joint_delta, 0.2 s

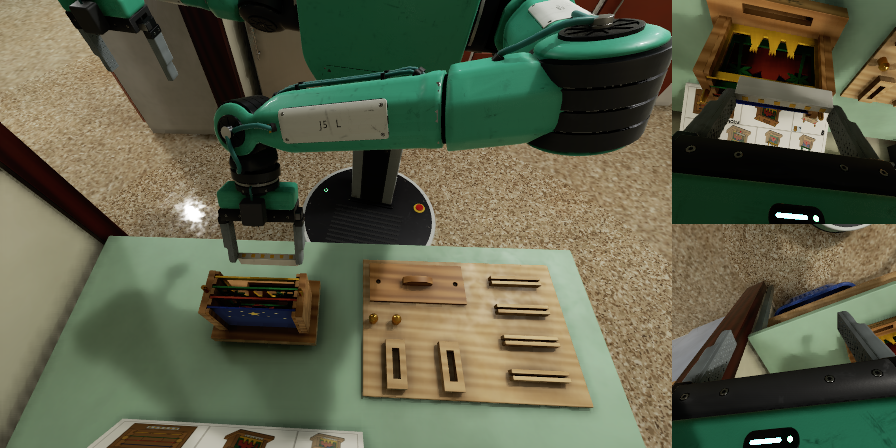R joints 143 83 -108 130 -62 111 -128, 345 -388 336, 0 0 -100, 0 100 0, 110. L joints 108 1 -106 97 77 -82 109, 568 -98 183, 48 11 -87, -21 98 1, 99. Torso joints 551. Base. Camera 768 82 656, -51 -15 -85, -25 97 -2

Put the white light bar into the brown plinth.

R500499500500501499501500 L461462470470464524524490 B500500500
